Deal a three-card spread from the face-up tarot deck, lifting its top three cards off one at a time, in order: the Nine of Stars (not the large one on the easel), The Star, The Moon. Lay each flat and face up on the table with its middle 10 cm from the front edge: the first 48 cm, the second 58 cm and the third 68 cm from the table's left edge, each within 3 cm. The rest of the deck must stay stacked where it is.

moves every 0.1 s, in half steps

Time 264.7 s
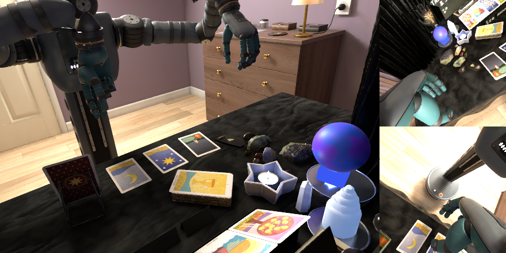C527 R447554387530585457452552570056t515511625i524583626m506583626r490540566l479539560e389513369 L532545435492599511443486581040t515481624i521426625m504426625r488425622l472423609e514531504

R496478501t500482500i500516500m500517500
Rt500483499i500517499m500517500
R497500500500500500500t500489498m500512499
hold
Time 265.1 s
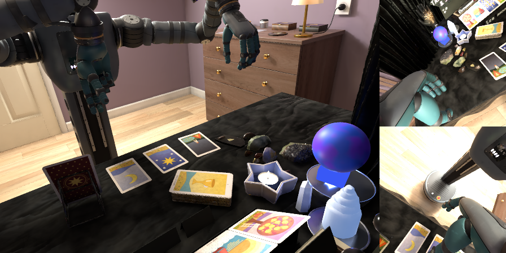C527 R446552387527588461450547573096t515489623i524605624m507605625r490540566l479539560e389510370 L532545435492599511443486581040t515481624i521426625m504426625r488425622l472423609e514531504

Rm500502500
R497500503t500499500
hold
hold
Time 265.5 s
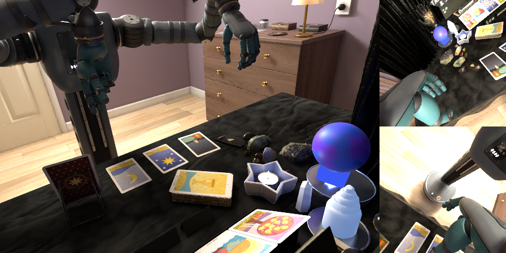C527 R446552387527588461450547573096t515487623i524605624m507606625r490540566l479539560e389510370 L532545435492599511443486581040t515481624i521426625m504426625r488425622l472423609e514531504

hold
hold
hold
hold
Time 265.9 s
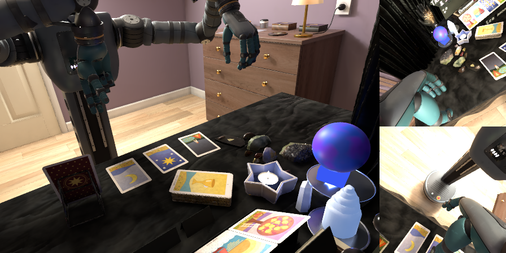C527 R446552387527588461450547572096t515488623i524605624m507606625r490540566l479539560e389510370 L532545435492599511443486581040t515481624i521426625m504426625r488425622l472423609e514531504

hold
hold
hold
hold
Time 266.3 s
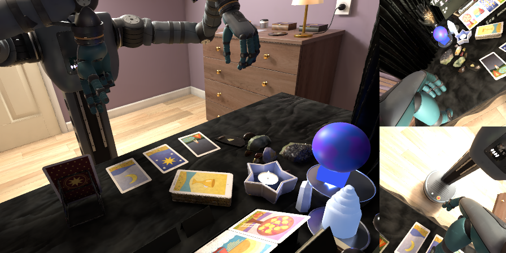C527 R446552387527588461450547572096t515488623i524605624m507606625r490540566l479539560e389510370 L532545435492599511443486581040t515481624i521426625m504426625r488425622l472423609e514531504

done
